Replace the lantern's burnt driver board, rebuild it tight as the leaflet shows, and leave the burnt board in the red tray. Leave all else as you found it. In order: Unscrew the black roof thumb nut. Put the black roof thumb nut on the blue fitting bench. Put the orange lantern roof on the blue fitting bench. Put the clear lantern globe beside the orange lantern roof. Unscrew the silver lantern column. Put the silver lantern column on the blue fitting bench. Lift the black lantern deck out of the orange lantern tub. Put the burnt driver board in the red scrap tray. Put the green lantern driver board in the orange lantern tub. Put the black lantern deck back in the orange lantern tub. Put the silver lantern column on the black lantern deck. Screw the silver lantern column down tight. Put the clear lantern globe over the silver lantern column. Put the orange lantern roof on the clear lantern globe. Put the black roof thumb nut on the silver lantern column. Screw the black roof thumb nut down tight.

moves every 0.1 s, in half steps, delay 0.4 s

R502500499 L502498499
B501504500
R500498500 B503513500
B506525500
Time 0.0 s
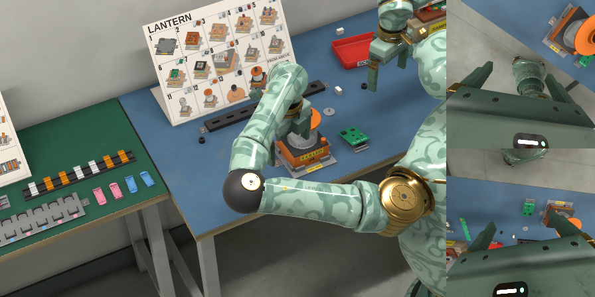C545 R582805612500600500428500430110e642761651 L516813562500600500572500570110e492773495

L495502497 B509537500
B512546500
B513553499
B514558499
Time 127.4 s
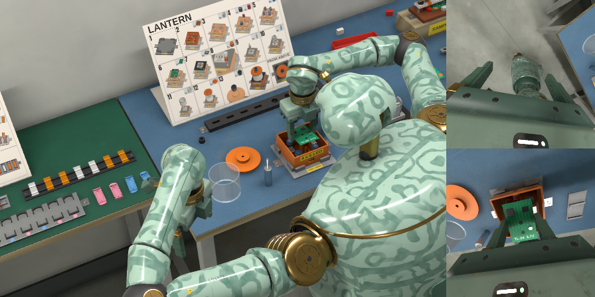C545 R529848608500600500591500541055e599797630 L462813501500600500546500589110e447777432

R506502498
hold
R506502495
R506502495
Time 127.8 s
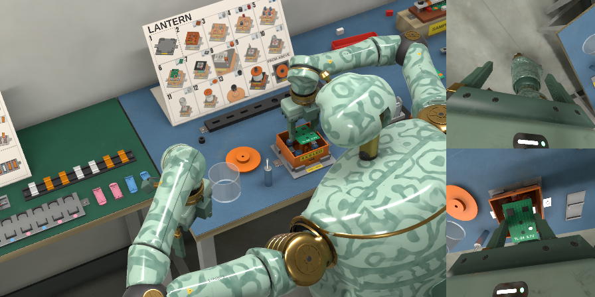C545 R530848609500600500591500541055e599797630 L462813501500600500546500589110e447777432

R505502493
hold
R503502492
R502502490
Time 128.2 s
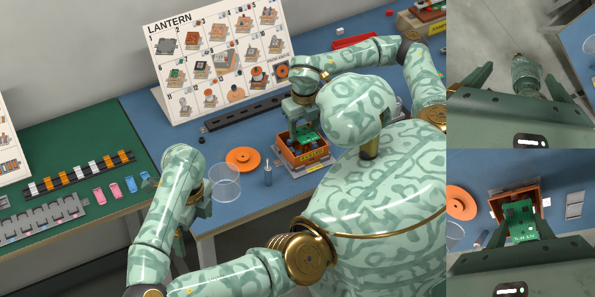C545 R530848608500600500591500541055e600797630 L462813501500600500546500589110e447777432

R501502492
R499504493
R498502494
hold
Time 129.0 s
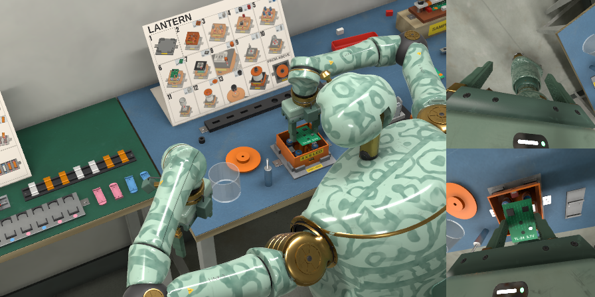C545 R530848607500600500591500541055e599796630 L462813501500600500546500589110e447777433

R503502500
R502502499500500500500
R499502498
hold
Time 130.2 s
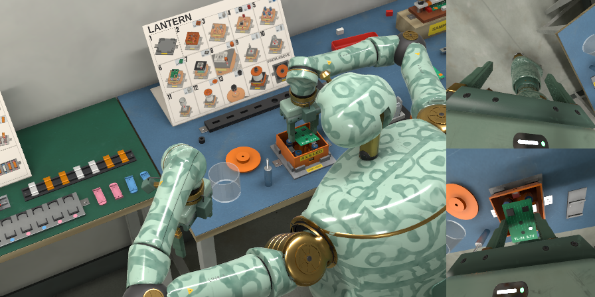C545 R529848607500600500592500540055e598797630 L462813501500600500546500589110e447777432

hold
R502502499
hold
hold
hold
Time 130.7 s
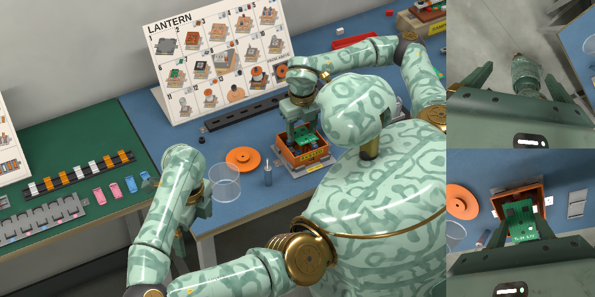C545 R529848607500600500591500540055e598797630 L462813501500600500546500589110e447777432

R503502503
hold
R503502503
R504502505
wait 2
R503502500
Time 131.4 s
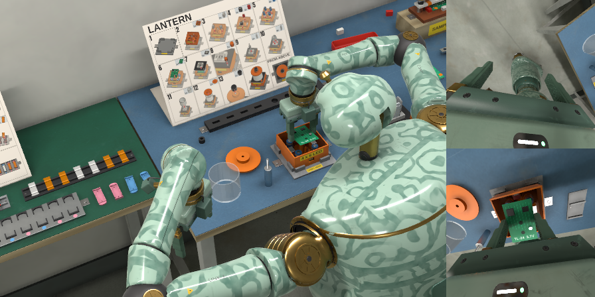C545 R529848608500600500591500541055e598797630 L462813501500600500546500589110e447777432

R506502500
hold
R504502499
R506502498
R509502498
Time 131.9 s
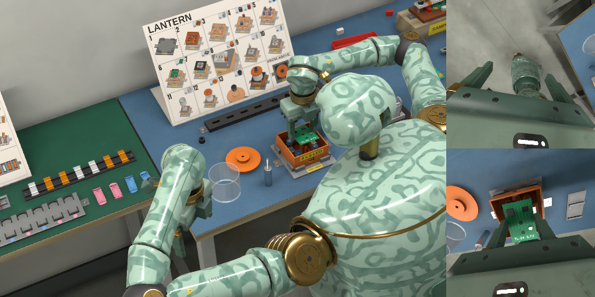C545 R529848608500600500591500541055e599797630 L462813501500600500546500589110e447777432

R507502496
hold
R503502495
R505502493
R503502492
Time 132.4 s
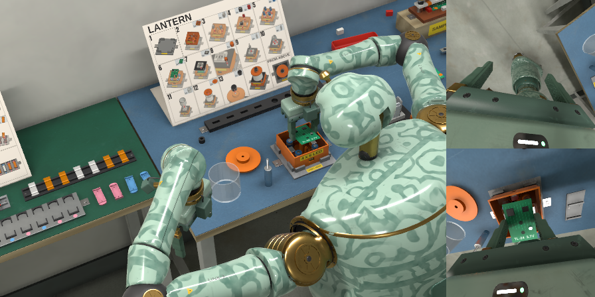C545 R530848608500600500591500541055e600797630 L461813501500600500546500589110e447777432

R503502492
R503502492
R501502492
hold
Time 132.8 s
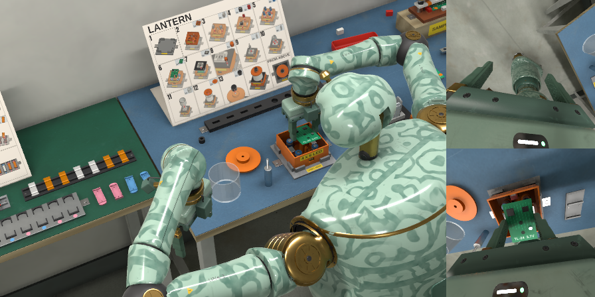C545 R530848608500600500592500540055e600797630 L462813501500600500546500589110e447777433

R499502493
R498502494
R497502497
R497502497
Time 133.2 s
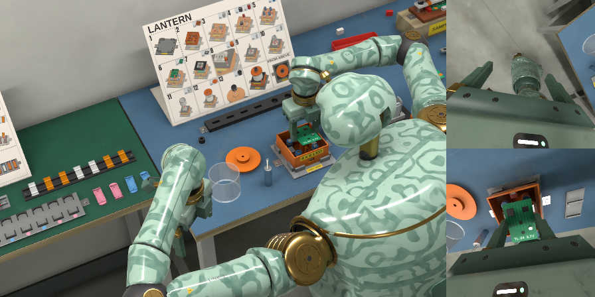C545 R530848607500600500592500540055e600797630 L462813501500600500546500589110e447777433

R496502498
R496502501
R497502503
hold
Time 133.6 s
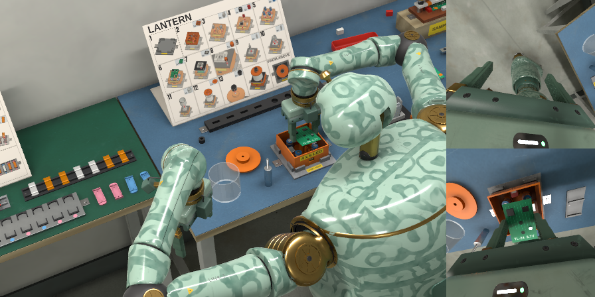C545 R530848607500600500592500540055e599797630 L462813501500600500546500589110e447777432

R500502503
R501502504
hold
R502502499
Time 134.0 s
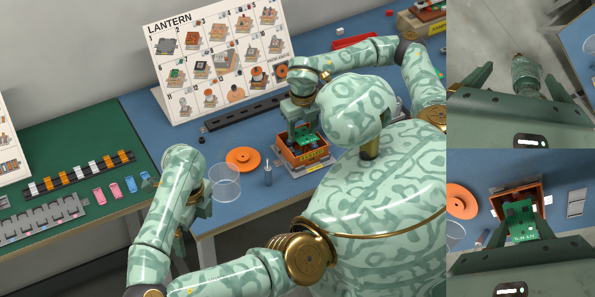C545 R529848607500600500591500540055e598797630 L462813501500600500546500589110e447777432

hold
R502504499
hold
R502502499
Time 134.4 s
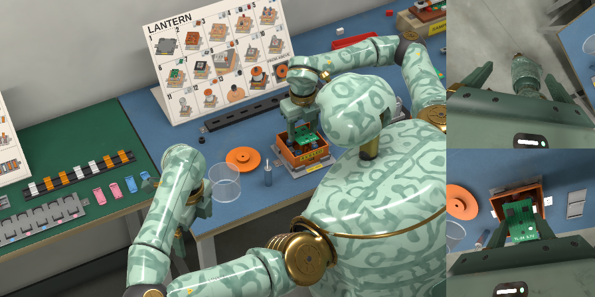C545 R529848608500600500591500540055e598797630 L462813501500600500546500589110e447777432

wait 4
R504502499
hold
R504502499500502500500
R506502498499504498500
R504502499499500498500
R504502499500494500500
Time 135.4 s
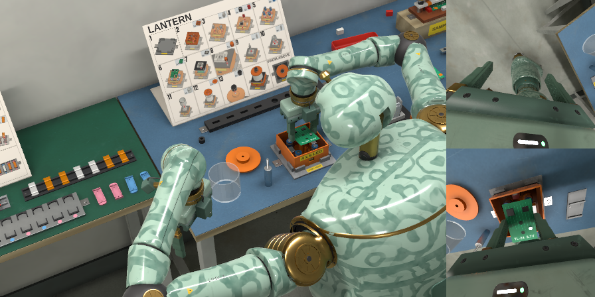C545 R529848608500600500591500541055e599797630 L462813501500600500546500589110e447777432

R504502499500494500500
hold
R502502499499504498500
R502502499499508498500
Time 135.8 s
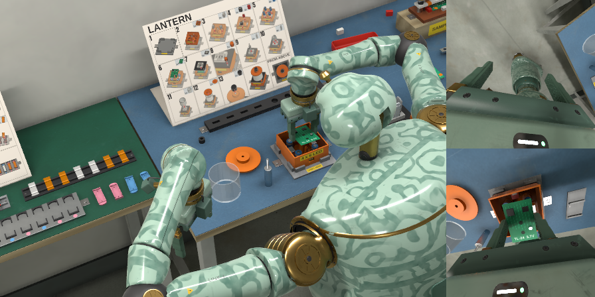C545 R529848608500600500592500540055e599797630 L462813501500600500546500589110e447777432

hold
R502502496502496499500
R500502497502492499500
hold
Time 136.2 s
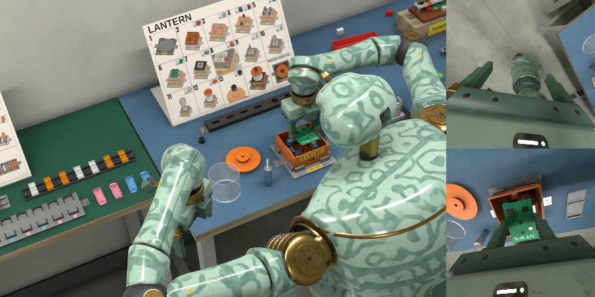C545 R530848608500600499592500540055e599797630 L462813501500600500546500589110e447777432

R499502498498502501500
R499502498498506501500
hold
R499502498500498500500
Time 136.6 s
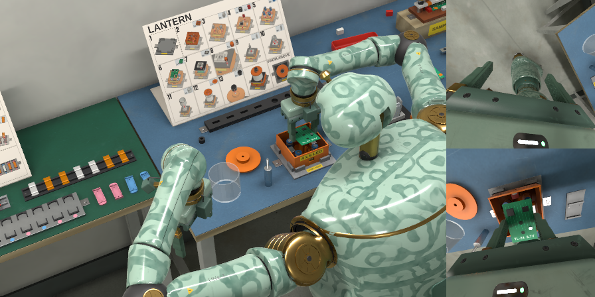C545 R530848608500600500591499542055e599796630 L462813501500600500546500589110e447777433

R497500500500494500500
R498502501
R501502502500500500500
R503502500500506500500
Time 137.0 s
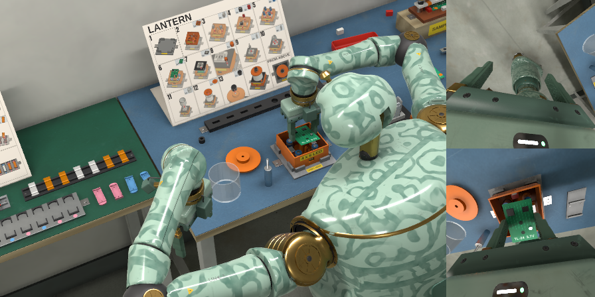C545 R529848608500600500592500540055e599797630 L462813501500600500546500589110e447777432

R506502500
hold
R507502499500494500500
R506502498
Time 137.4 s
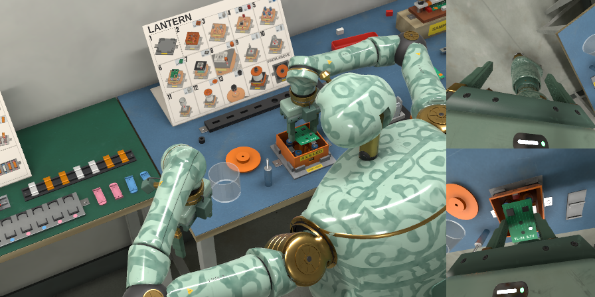C545 R529848608500600500591500541055e599797630 L462813501500600500546500589110e447777432

R505502496
R502502496499504498500
R500502494499508498500
R500502494499504498500
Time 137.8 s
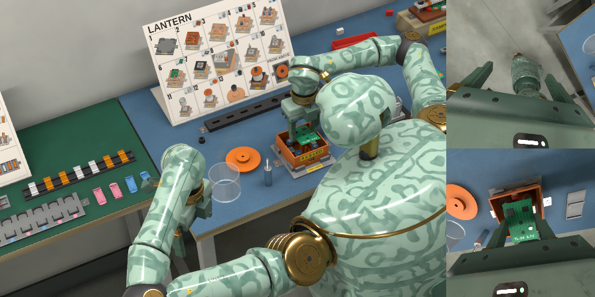C545 R530848608499600500591501542055e599797630 L462813501500600500546500589110e447777432

R499502493499494498500
R498502494500492500500
R497502497
R497502500500504500500
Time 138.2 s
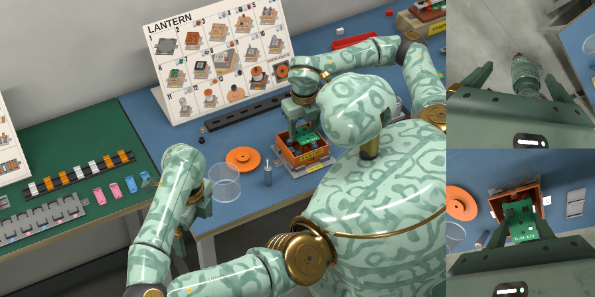C545 R530848608500600500592500539055e599797630 L462813501500600500546500589110e447777433

R497502500499508498500
R498502501
R501500504500496500500
R504502505500492500500
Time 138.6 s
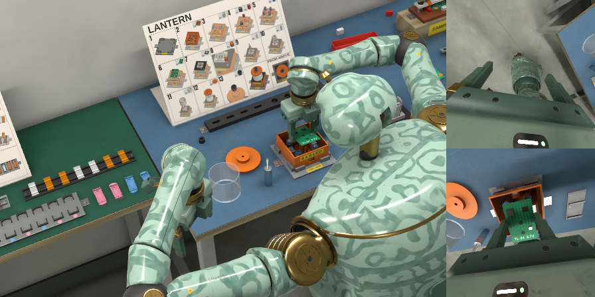C545 R529848607500600500591500541055e598797630 L462813501500600500546500589110e447777432

hold
hold
R502502499
hold
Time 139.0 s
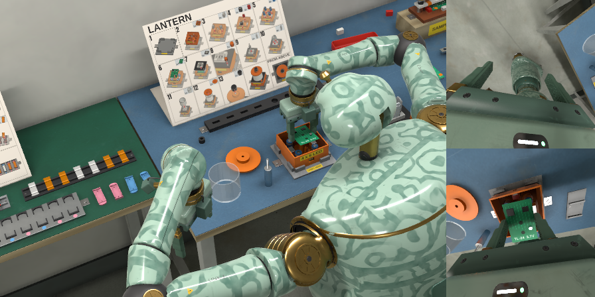C545 R529848608501600500591500542055e598797630 L462813501500600500546500589110e447777432

R502504499
hold
hold
R502504499500502500500
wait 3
R502508499
R502512499
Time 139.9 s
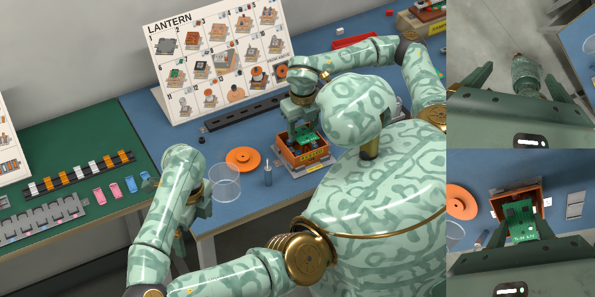C545 R529848608500600500591500541055e599797630 L462813501500600500546500589110e447777432

R500500500
hold
R502500499
hold
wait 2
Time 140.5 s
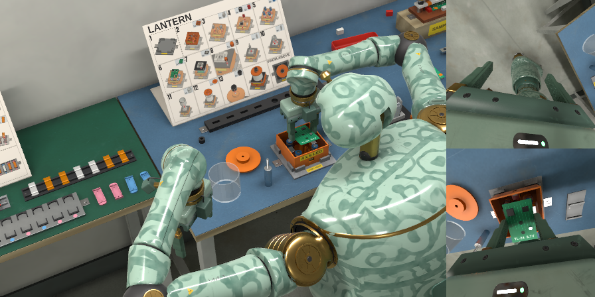C545 R529848608500600500591500541055e599797630 L462813501500600500546500589110e447777432

R500496500504500502500
R500492500508500503500
R500492500510500505500
R500494500511500506500
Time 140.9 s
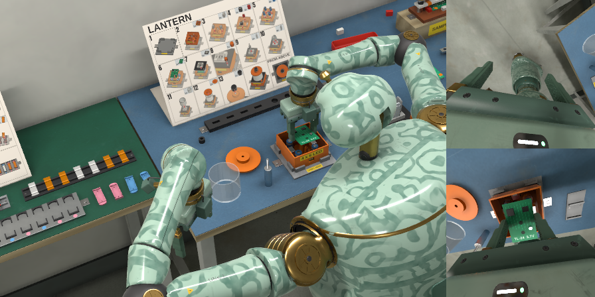C545 R529848608500600500591500541055e599797630 L462813501500600500546500589110e447777432

R498496501512500505500
R498498501512498505500
R500498500512498505500
R500498500512500505500
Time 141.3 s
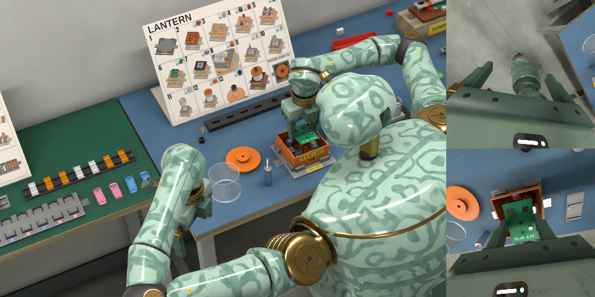C545 R529847608498600506591500541055e599796630 L462813501500600500546500589110e447777432

R500498500510500505500
R500498500510498505500
R500498500
hold
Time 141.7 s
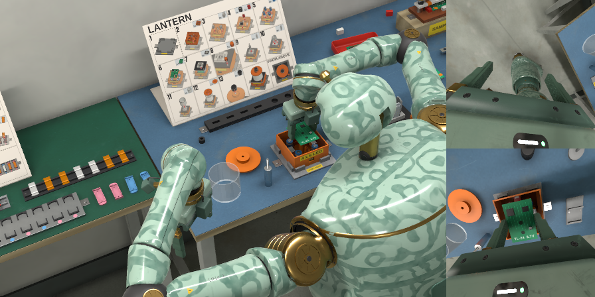C545 R529847608494599515591499542055e599795630 L462813501500600500546500589110e447777432

hold
hold
R500500500
R501502502
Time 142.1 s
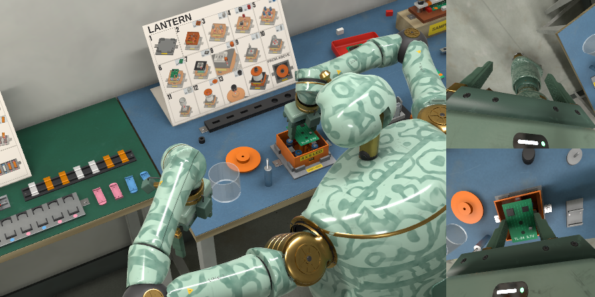C545 R529846609491597520591500543055e599794630 L462813501500600500546500589110e447777432

R501506502
R500508500
R500510500
R500510500
R502510499
R502508499
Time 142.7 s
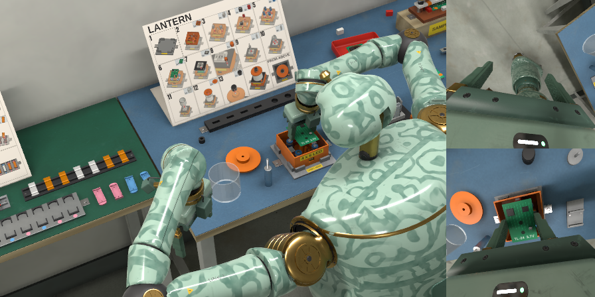C545 R529847609491597520591500543055e599795630 L462813501500600500546500589110e447777432

R502508499
R500510500
R500510500
R500508500
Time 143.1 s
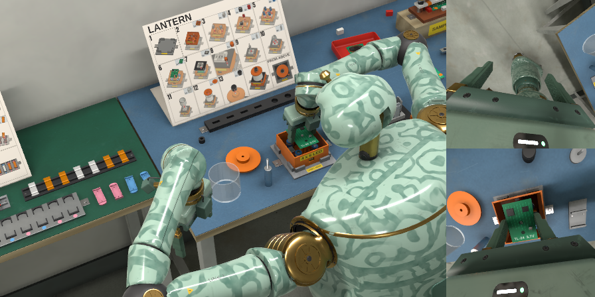C545 R529850609491597520591500543055e599796630 L462813501500600500546500589110e447777432

R502508499
R502508499
R500510500
R500510500
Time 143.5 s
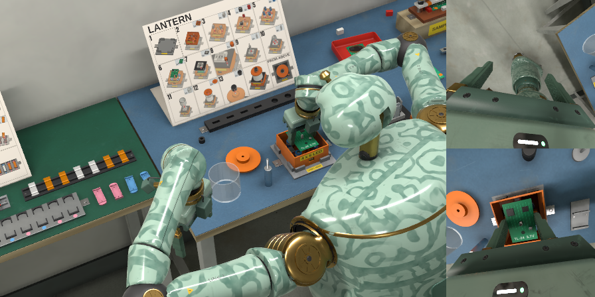C545 R528852609491598520591499543055e599798630 L462813501500600500546500589110e447777432

R502508499
R502508499
R500510500
R500510500
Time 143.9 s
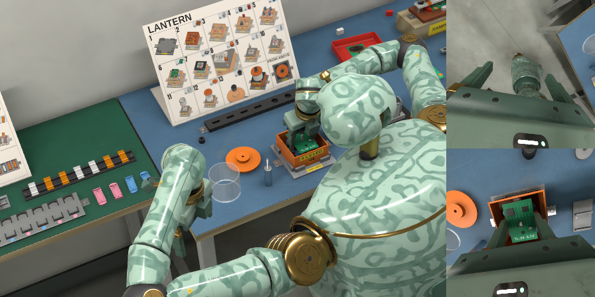C545 R528854609491597520590499543055e599799629 L462813501500600500546500589110e447777432

R500500500
hold
hold
hold
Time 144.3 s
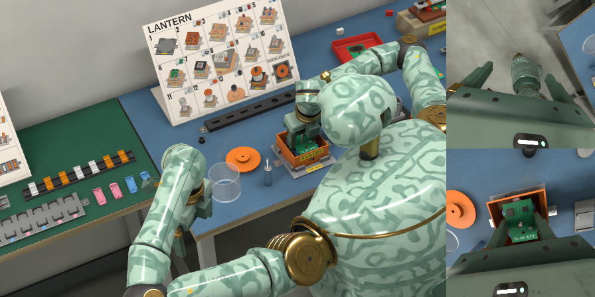C545 R529855609491597521591500542055e599799629 L462813501500600500546500589110e447777432

hold
hold
R502500499500500500510
hold
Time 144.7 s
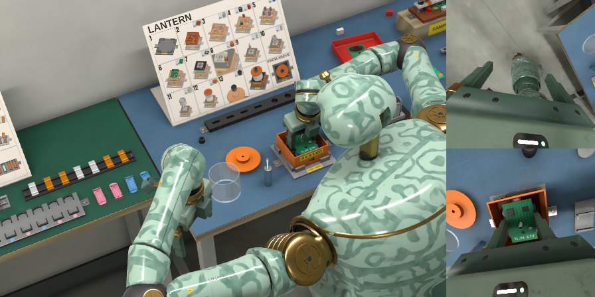C545 R528855609491597520590500543055e599799629 L462813501500600500546500589110e447777432

hold
R500498500
R500492500
R500472500
R502452499
R503438500
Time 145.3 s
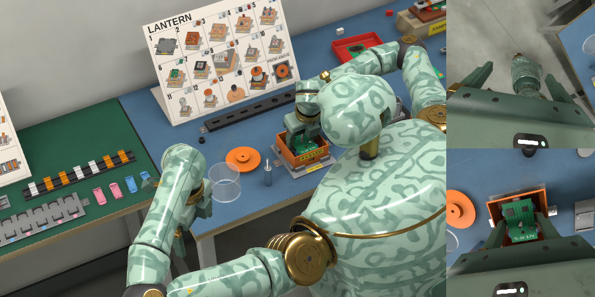C545 R529856609491597520591499543065e599800629 L462813501500600500546500589110e447777432

R511436504
R529448512499500498500
R551466522495500497500
R578486535493502495500
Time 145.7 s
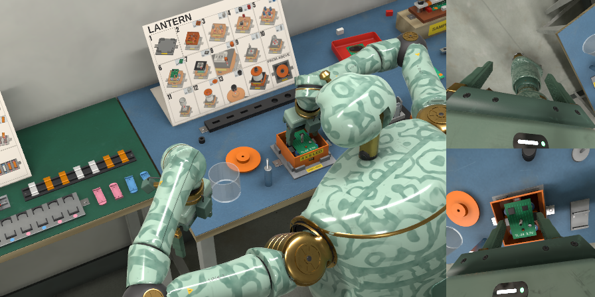C545 R529848609491597520590500543065e599794630 L462813501500600500546500589110e447777432

R596502544492502497500
R607508547490500495500
R609508549490500495500
R609506549490500495500
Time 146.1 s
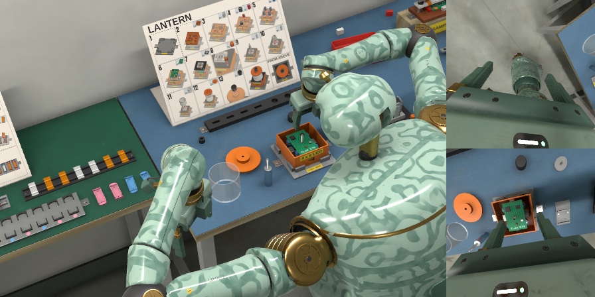C545 R535839612492598519590499543065e606791629 L461813501500600500546500589110e447777432

R609506549489500494500
R609508549491500492500
R607510550492502494500
R603512548490502495500
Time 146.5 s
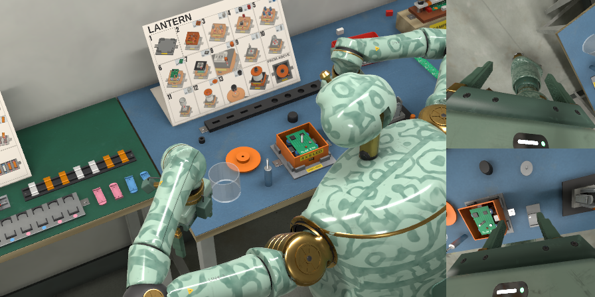C545 R557840622494599512591500542065e632792623 L462813501500600500546500589110e447777432

R591514540493500495500
R562522528496500495500
R533524516
R514514507
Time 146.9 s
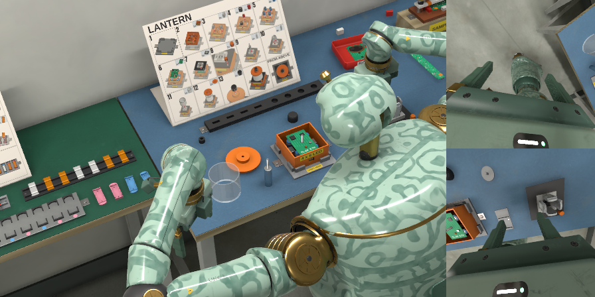C545 R581841633498600504591500542065e652794611 L462813501500600500546500589110e447777432

R504504502
R500500500500500500500
hold
hold
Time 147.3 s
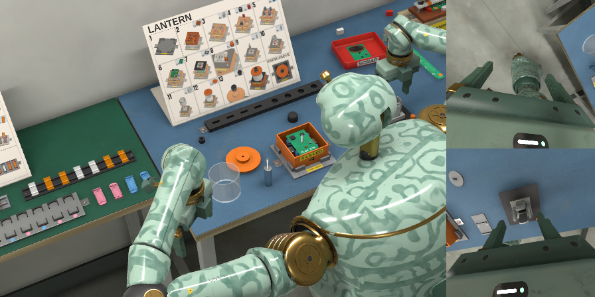C545 R596846640500600500591500542065e659795604 L462813501500600500546500589110e447777432

R500520500
R498540501
R497550503
R498554501
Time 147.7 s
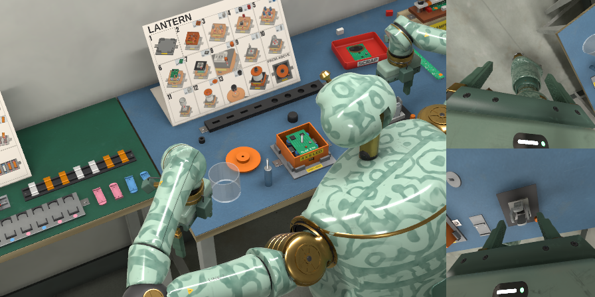C545 R596846640500600500591500542065e659795604 L462813501500600500546500589110e447777432

R499550498
R500542497
R502524499
R502506499500500500482
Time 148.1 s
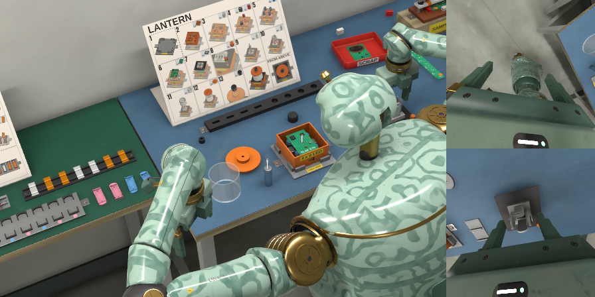C545 R595854640501600500591499542065e659795605 L462813501500600500546500589110e447777432

hold
R500498500
hold
R500494500500500500495
